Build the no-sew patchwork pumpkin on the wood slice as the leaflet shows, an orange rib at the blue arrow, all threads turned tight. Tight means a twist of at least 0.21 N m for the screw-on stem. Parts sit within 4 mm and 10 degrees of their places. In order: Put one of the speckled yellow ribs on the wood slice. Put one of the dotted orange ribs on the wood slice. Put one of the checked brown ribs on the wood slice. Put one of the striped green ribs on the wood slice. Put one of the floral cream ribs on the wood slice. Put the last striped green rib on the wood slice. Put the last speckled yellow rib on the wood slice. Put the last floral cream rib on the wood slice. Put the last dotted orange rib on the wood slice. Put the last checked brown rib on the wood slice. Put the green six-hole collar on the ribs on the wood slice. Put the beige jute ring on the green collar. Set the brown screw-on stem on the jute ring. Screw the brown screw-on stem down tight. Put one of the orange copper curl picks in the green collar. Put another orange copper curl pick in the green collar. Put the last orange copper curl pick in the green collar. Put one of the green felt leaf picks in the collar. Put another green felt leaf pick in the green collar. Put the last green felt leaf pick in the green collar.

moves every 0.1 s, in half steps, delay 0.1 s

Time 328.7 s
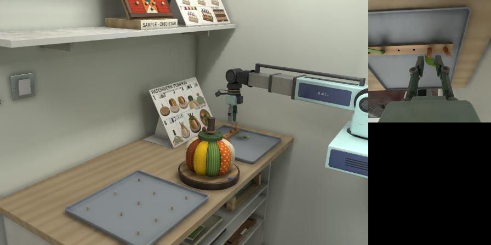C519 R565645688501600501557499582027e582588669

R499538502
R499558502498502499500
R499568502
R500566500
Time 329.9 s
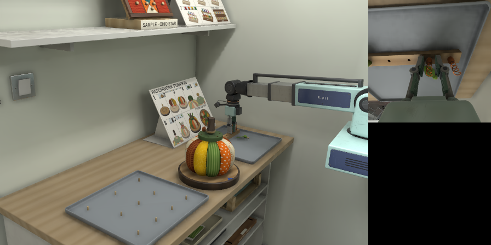C519 R565660688501600500557500582019e581600670

hold
hold
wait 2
R500478500
R499452497
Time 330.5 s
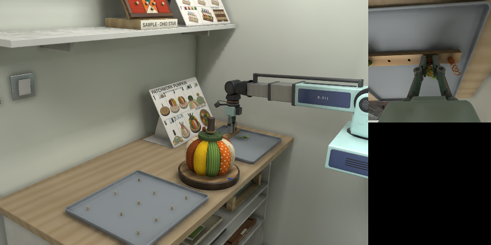C519 R565660688501600500557500582013e581600670

R496418486500496500500
R490398465500492500500
R478394430500480500500
R467402398500468500500
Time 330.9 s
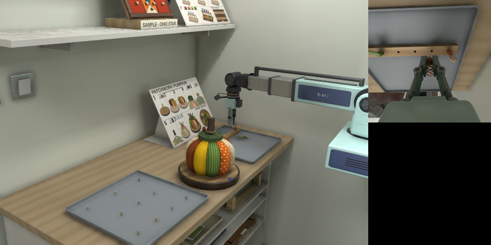C519 R564647685501600500555500583013e581592668

R458414372499454502500
R456422359499444502500
R453424354497438501500
R454424352498436499500
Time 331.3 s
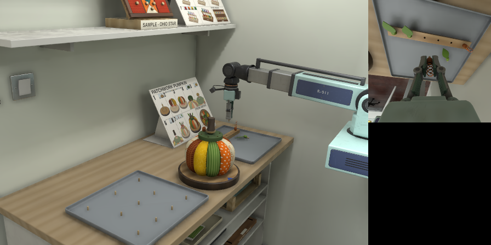C519 R557633666500600500533499594013e577579652

R454426352498434499500
R454426352497434501500
R454426352497432501500
R454426352497432501500
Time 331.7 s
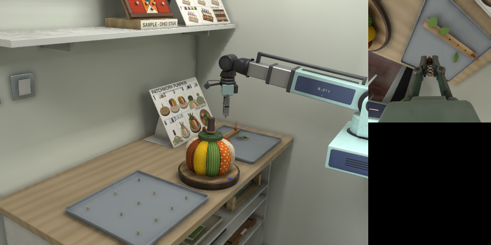C519 R550621642500600500497500600013e572569632

R452426351497432501500
R453426354498434499500
R453426354500434500500
R453426354500434500500
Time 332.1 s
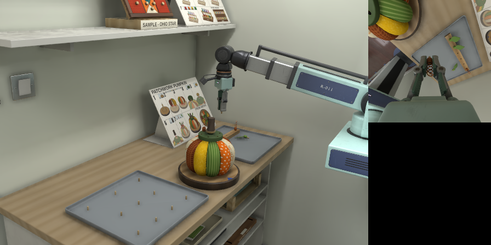C519 R542609618500600500461500592013e566559612

R452426351497434501500
R452426351497434501500
R452428351497434501500
R453434354498434499500
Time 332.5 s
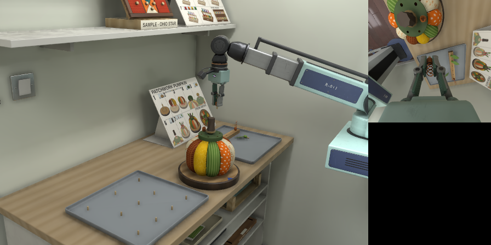C519 R534597595500600500431500572013e559549593

R457456361498440499500
R459488374498446499500
R470540401498454499500
R478586430499462502500
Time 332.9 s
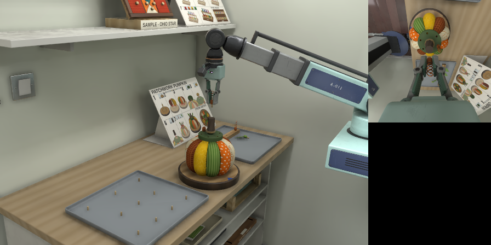C519 R527591573500600500411500546013e551542574

R487612460499474502500
R493616481499484502500
R498600493
R501576498
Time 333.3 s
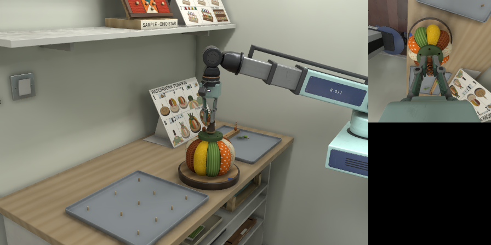C519 R525608566500600500405500532013e549555567

R500548500
hold
hold
hold
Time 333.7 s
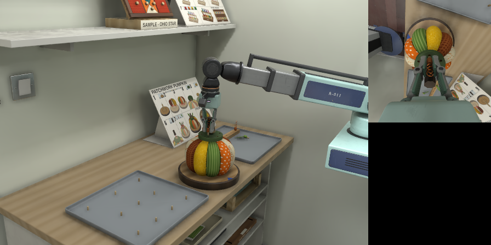C519 R525616566500600500405500531013e550563567

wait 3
R502500501502500501500
R502502501504500501500
R502504501506500502500
R500506500
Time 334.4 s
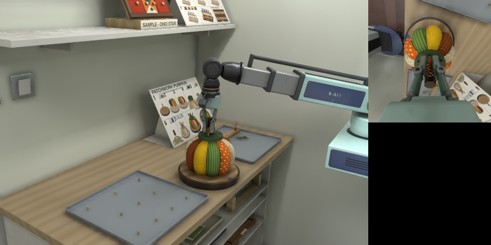C519 R525616566499600501405499531013e550563566

R500508500
R500510500
R500512500
R501514498
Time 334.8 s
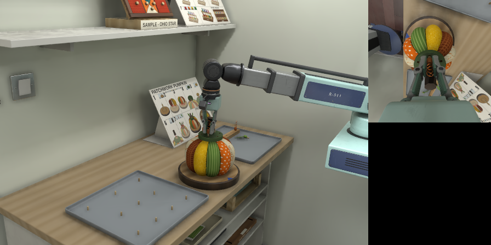C519 R525617567499600502405498531013e550564566

R501514498
R500514500
R500512500
R500510500
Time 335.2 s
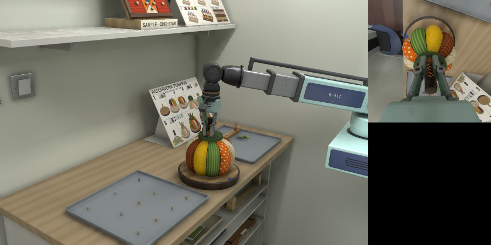C519 R525619566499600502405498531013e551566565

R500506500500500500510
R500502500500500500508
hold
R500500500
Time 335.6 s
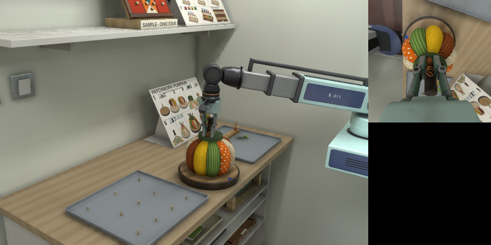C519 R525620566499600502405498531023e551567565

hold
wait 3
R500478500
R500454500
R501418503
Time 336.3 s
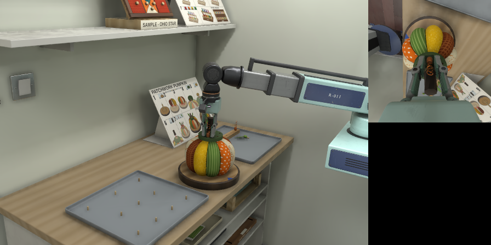C519 R525619566499600502405498531021e551567565

R502394507
R509388526500504500500
R518400550500510500506
R530440585500522500500
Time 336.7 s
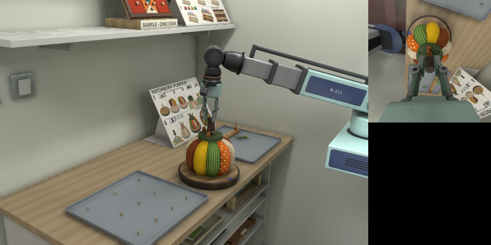C519 R526603568499600502405498532021e551554566

R540482615500534500500
R548518636498544499500
R551538646498552499500
R554546651500556500500
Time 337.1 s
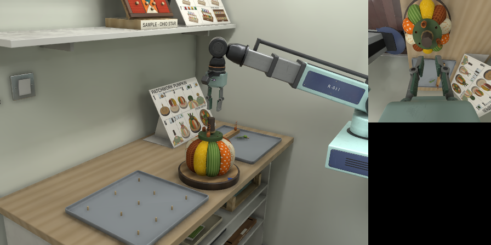C519 R532600586499600502413498549027e556549580

R554550651500558500500
R554550651500558500500
R553552653500558500500
R554552651500558500500
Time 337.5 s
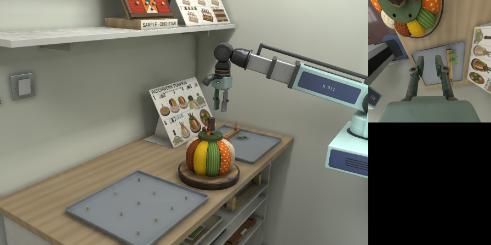C519 R541608610499600501433499574027e563556600

R553552653500558500500
R554552651500558500500
R552550650500558500500
R552550650500558500500
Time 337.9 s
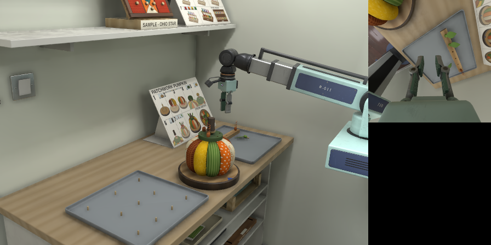C519 R549616634499600500460500591027e570563620

R552550650500558500500
R553552653500558500500
R553552653501558498500
R553552653501558498500
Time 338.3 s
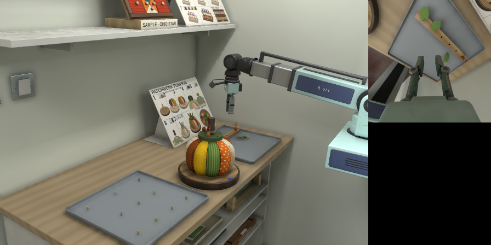C519 R558624658499600499491501600027e577569641

R554550651501558498500
R553550648500552500500
R550550643500544500500
R543554624500532500500
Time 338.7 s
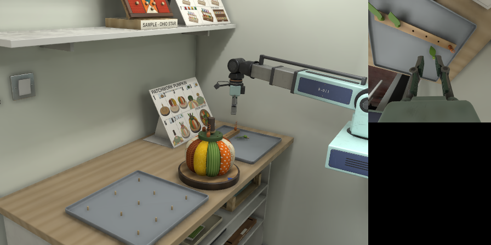C519 R566632682500600499521501598027e583576662

R535560599501522498500
R522560563
R513556533
R506538514
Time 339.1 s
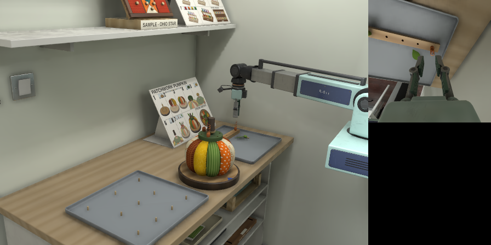C519 R571642697500600499533501594027e587584678

hold
R500508500502500501500
R500502500
hold
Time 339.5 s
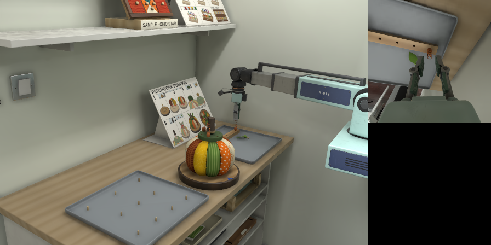C519 R572645698500600499533501594027e588588680

hold
R500518500
R501536498
R499556497502500501500
R498566499
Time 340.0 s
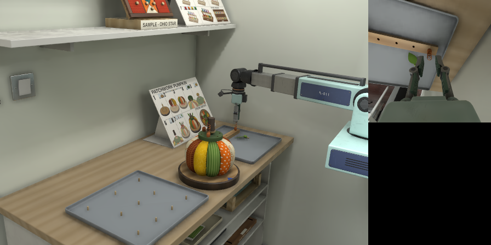C519 R572647698500600499533501594027e588590679

R500564500
R500554500
R500536500
hold
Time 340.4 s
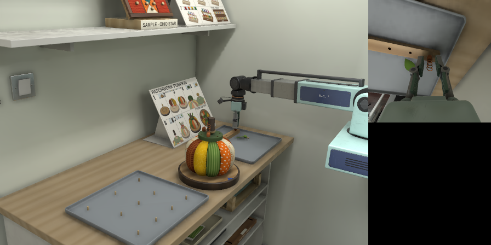C519 R572657698500600500533500594027e588598679

R500508500
R500502500500502500473
hold
hold
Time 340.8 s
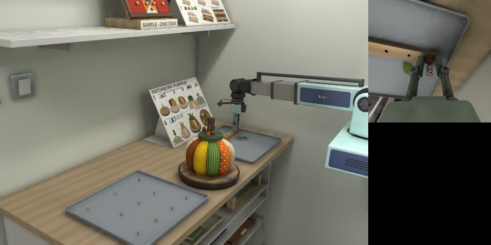C519 R572660698500600500533500594027e588600679

hold
hold
hold
hold
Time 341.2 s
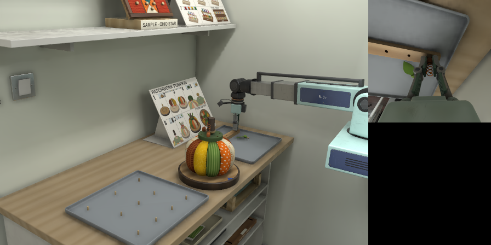C519 R572660698500600500534500594013e588600679

hold
R500478500
R499454496
R496424484500504500500
R490406465500510500500
R480410429500530500500
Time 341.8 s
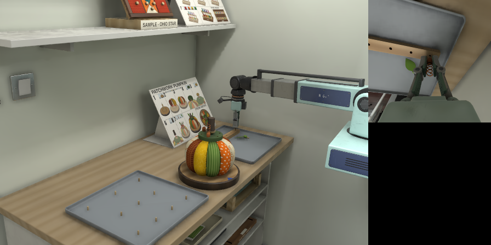C519 R572654698500600500534500594013e588595678

R472422395500550500500
R464440365498572499500
R460448352498586499500
R457454347497596501500
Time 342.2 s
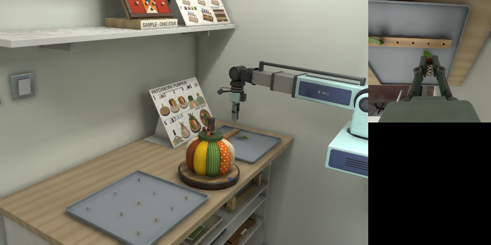C519 R568641684500600501555499584013e585584665

R457456342499600502500
R457456342499600502500
R457456342498600499500
R457456342498602499500
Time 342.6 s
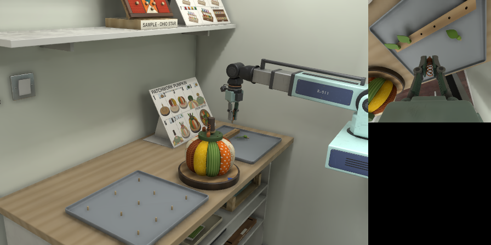C519 R560633659500600501590500544013e581578643

R457456342497602501500
R457456342497602501500
R457456342497602501500
R457456342498602499500
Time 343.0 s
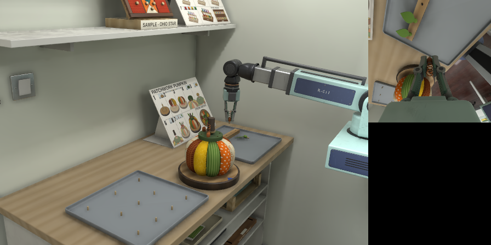C519 R553626634500600501600500490013e576572622

R455456342498602499500
R455454342500602500500
R456456344500598500500
R459458349499584502500
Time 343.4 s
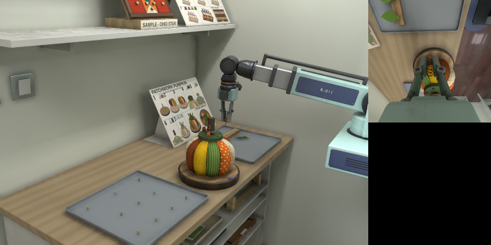C519 R546619609500600501579500439013e570566601

R460462358497566501500
R466472379497542501500
R472484401498524499500
R481506433
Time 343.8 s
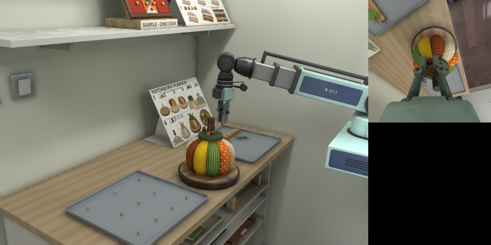C519 R540613586500600501549501413013e564561582

R489524461
R495526484
hold
hold
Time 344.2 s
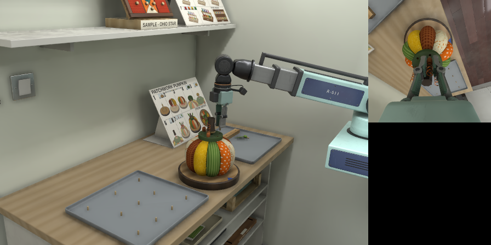C519 R537615577500600500545500411013e562563575

hold
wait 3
R500502500
R500506500
R500510500
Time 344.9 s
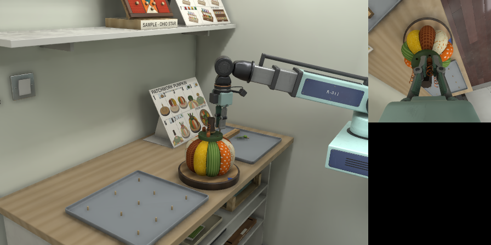C519 R537615577500600500545500411013e562563575

R500514500
R500514500
R500514500
R500514500
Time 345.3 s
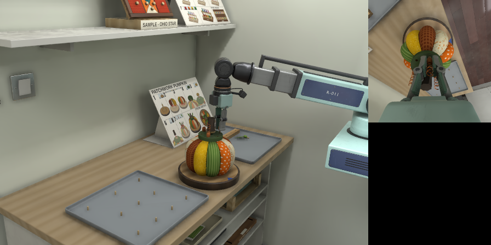C519 R537617577500600500545500411013e562565575

R500514500
R500512500
R500508500
R500506500500500500510
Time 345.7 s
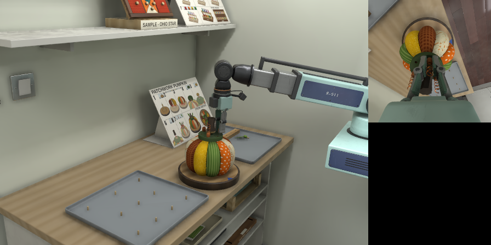C519 R537620577500600500545500411013e562567575

R500504500500500500508
hold
hold
hold
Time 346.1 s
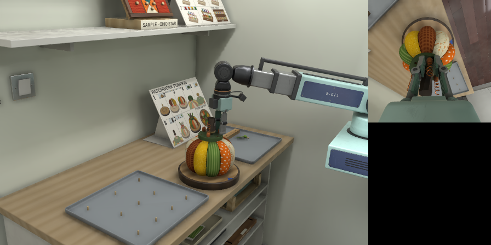C519 R537620577500600500545500411021e562567575

hold
R500480500
R500456500
R500426500
R499408504
R499414518500494500500
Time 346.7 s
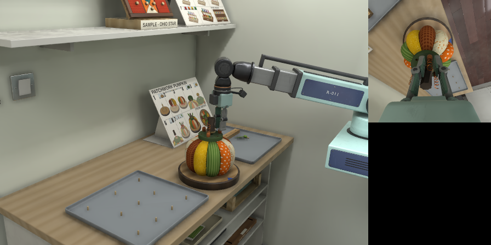C519 R537615577500600500545500411021e562563575

R497434537500484500518
R496472561498464499500
R494508582498442499500
R493536598499422497500
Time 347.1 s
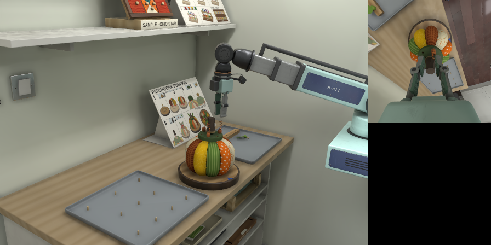C519 R537603582500600500552500415032e561553579

R494552609498408499500
R492558613498400499500
R492560613498396499500
R492562613498394499500
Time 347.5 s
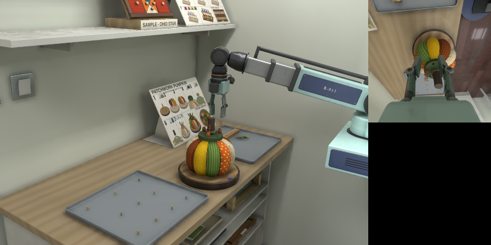C519 R536610598501600498585498447039e559559594

R492562613496394499500
R494562613496394499500
R494560615496394501500
R494560613496394501500
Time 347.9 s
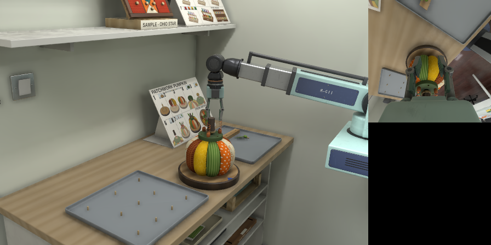C519 R535620616503600497600497502039e556567610

R492560613496394501500
R492560613496396501500
R494562609496402501500
R493566596497420501500
